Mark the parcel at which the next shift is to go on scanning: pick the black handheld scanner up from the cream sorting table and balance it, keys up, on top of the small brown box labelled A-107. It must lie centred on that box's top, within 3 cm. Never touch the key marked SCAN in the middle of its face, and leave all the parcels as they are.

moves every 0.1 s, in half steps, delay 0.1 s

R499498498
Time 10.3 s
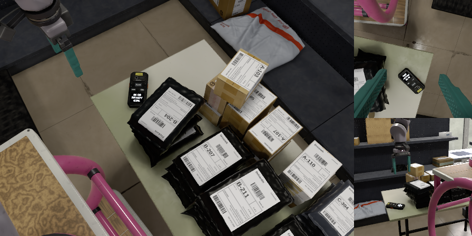C564 R440645357500600500435500576080e445499304

R505508503500498500500
R513522513500494500500
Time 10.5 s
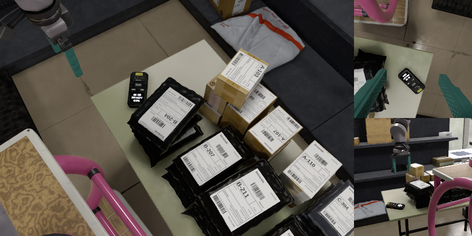C564 R440645357500600500434500576080e445500305

R525540524498486501500
R534558533496478501500
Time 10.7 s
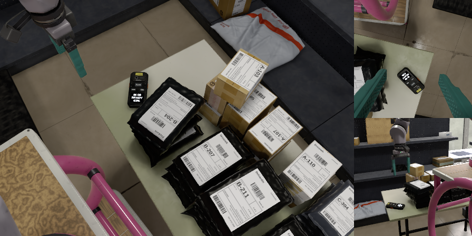C564 R443649360500600499431501572080e447503309

R539570536495472504500
R542572537495466504500
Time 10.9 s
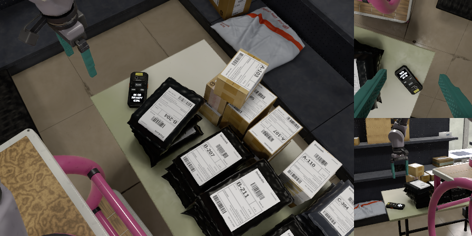C564 R447657364499600497424501565080e451510317

R539568536495464504500
R537564534494464502500
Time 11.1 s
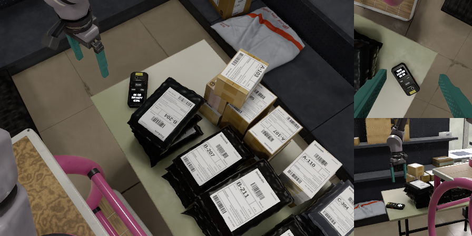C564 R451665368498600494416502554080e456517323

R536564532496466501500
R535564529497466503500
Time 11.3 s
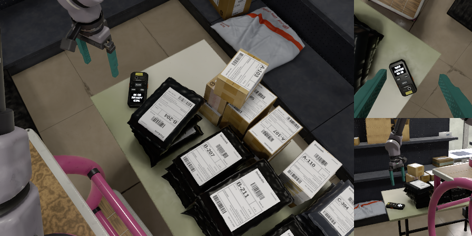C564 R455672372498600492410502543080e460524328

R538566525495466504500
R538568525494464502500
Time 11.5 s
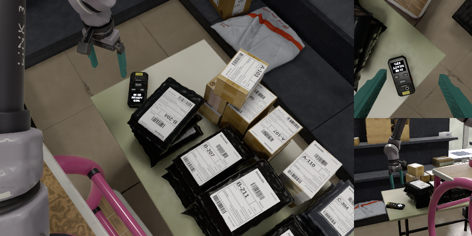C564 R459679375498599490405501531080e465531333

R540574520496466501500
R543582515497466503500
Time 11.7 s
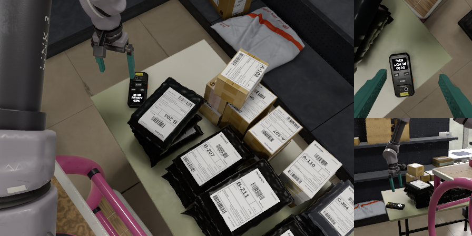C564 R463687377499599488402501519080e468539337

R542588512497472503500
R537586509498480501500
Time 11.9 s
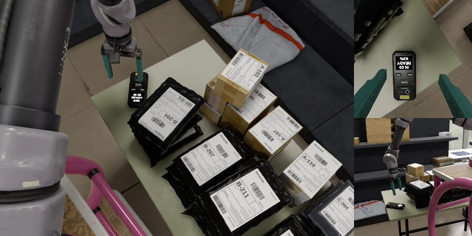C564 R468696379499599486400500507080e473549340

R525572506500488500500
R515550506500496500500
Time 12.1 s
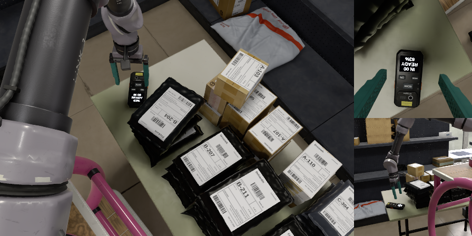C564 R471705379500599485400500502080e475557342

R504526505
R501508502
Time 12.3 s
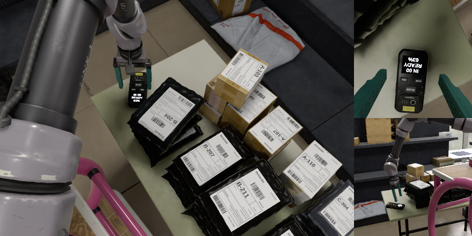C564 R472709380500599485400500502080e475560343

hold
R499498498
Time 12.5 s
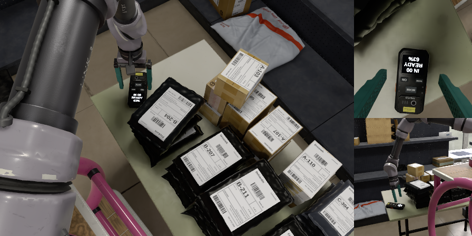C564 R472709380500599485400500503080e475560343

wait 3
R499494496
hold
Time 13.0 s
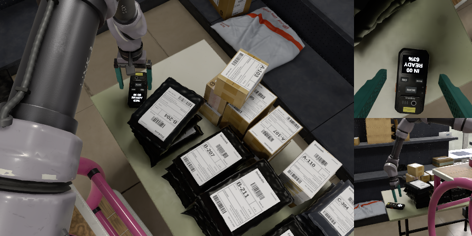C564 R472709380500599485400500503080e475560343

hold
hold
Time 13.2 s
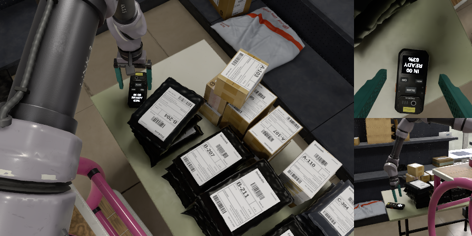C564 R472708380500599485400500503080e475560343

R499516509
R499534517
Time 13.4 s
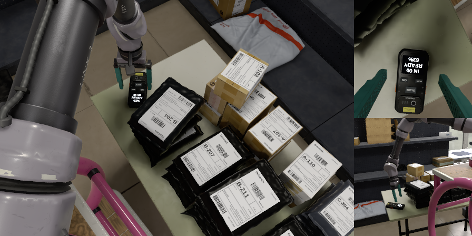C564 R472710381500599485400500503080e475561343

R499544517
R499544517
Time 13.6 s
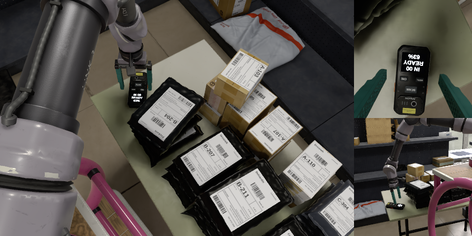C564 R472715383500599485400500503080e475567345

R500542513
R501536508
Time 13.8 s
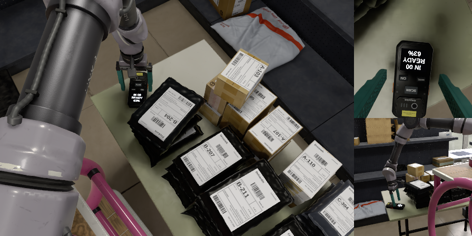C564 R472720384500599485400500503080e474572345

R499530504
R499526503
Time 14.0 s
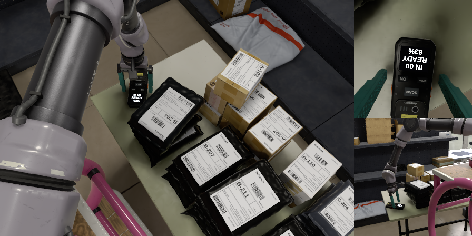C564 R472723385500599485400500503080e474576346

R500514500
hold
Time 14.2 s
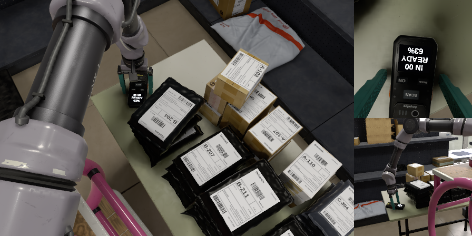C564 R472725385500599485400500502080e474578346

hold
R500498500500500500460
R500498500500500500460
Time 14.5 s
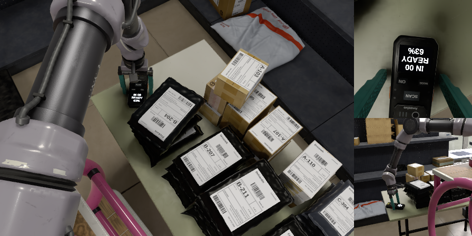C564 R472725385500599485400500503080e474578346

R499498498500500500460
R499496498502500499460
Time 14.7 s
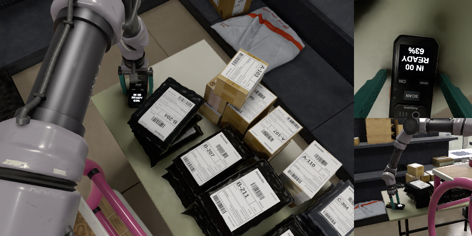C564 R472725385500599485400500503063e474578346

R499496498502500499490
R497498499500500500490
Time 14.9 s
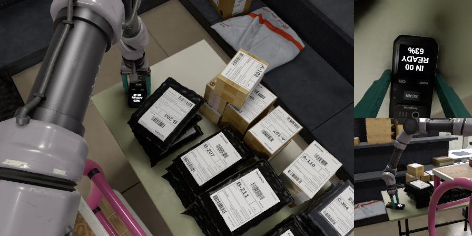C564 R472725385500599485400500502063e474578346

R497498499500500500490
hold
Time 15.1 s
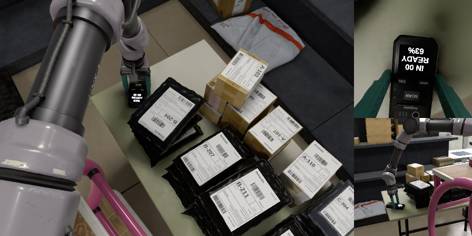C564 R472725385500599485400500502064e474578346

hold
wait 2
R500482500
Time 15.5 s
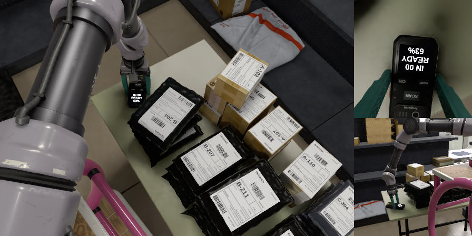C564 R471725385500599485400500502064e474578346

R500464500
R500438500
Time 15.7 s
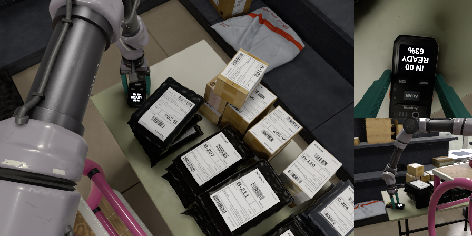C564 R472722385500599485400500502064e474575346

R497420499
R498402501500504500500
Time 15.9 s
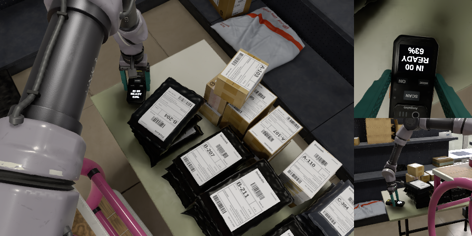C564 R471715385500599486400500503064e474568345

R498392501500510500500
R502388499500516500500
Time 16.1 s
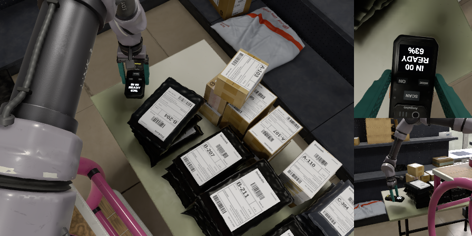C564 R471704386499599486400500506064e474558343

R506390494498520501500
R517392488498524501500
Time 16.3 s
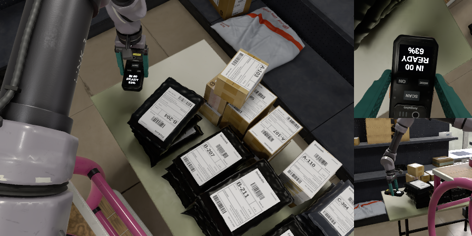C564 R472689385498599485401500515064e475548340

R526396483500526500500
R540402474500530500500
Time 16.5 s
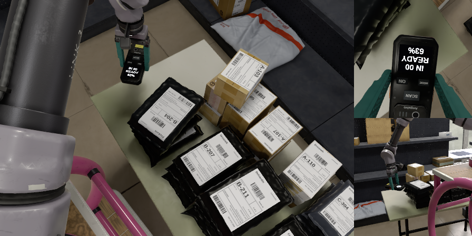C564 R476679383496599486403500525064e476539336

R550412465500530500500
R562422457498530501500
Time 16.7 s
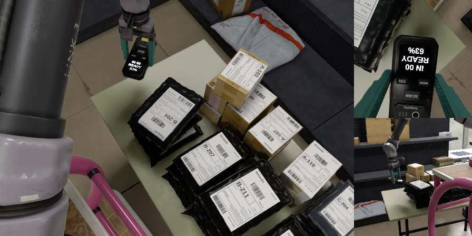C564 R480672380495599486406500534064e479531330

R567430455500532500500
R574440450500532500500
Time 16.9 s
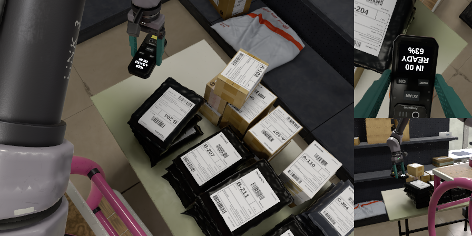C564 R487665376493599487410500544064e483524325

R576446448500532500500
R579452445498532501500
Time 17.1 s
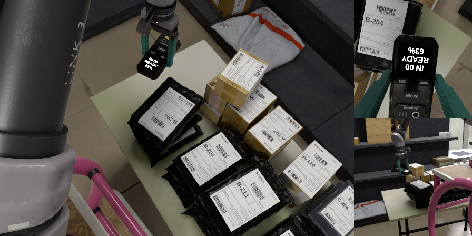C564 R495659370492599488416500555064e487519320

R581454444500530500500
R583458443500526500500
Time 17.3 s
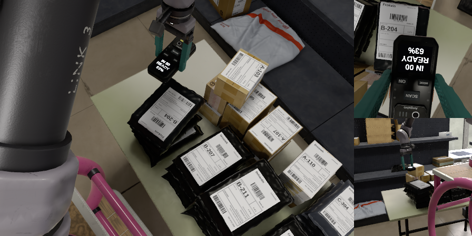C564 R504655365490599489423500564064e491515315

R582464442500524500500
R581470444500522500500
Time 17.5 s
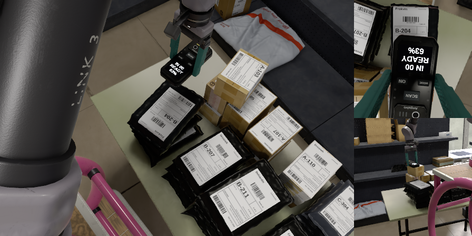C564 R513651359489599490429499570064e495512310

R574474449499518498500
R556482460499512498500
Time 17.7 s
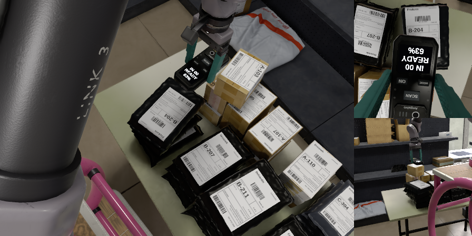C564 R521649353489599491434500575064e498510306

R537490473500506500500
R518494486
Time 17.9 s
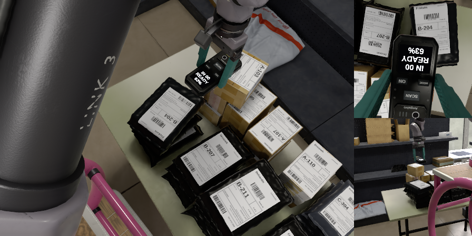C564 R526648350488599491436500577064e501509304

hold
R498496501499500498500
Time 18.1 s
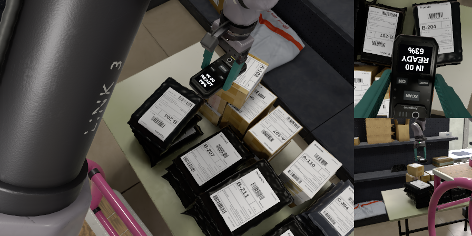C564 R526648350488599491436499577064e501509303

hold
R497496499
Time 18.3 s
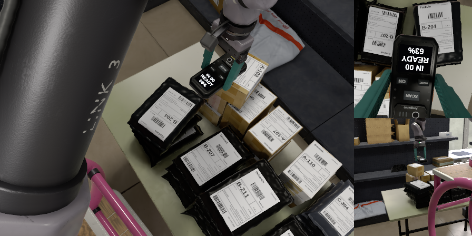C564 R527648350489599491437500577064e501509304

R499496498
R512498492
R529498484
